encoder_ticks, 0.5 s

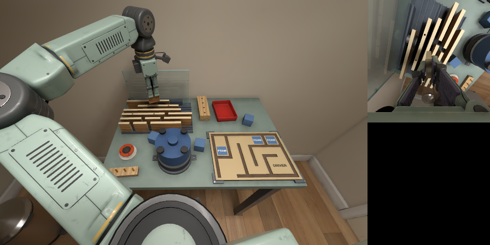R joints -49 112 83 93 68 95 35, 743 -10 176, 1 0 -100, -99 -16 -1, 11. Torso joints 616. Base. Head -14 49. Camera 232 -19 543, 64 -16 -75, -24 -97 0
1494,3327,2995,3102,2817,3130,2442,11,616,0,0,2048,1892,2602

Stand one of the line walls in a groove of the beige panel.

1589,3333,2951,3209,2791,3129,2041,0,615,0,0,2048,1892,2602
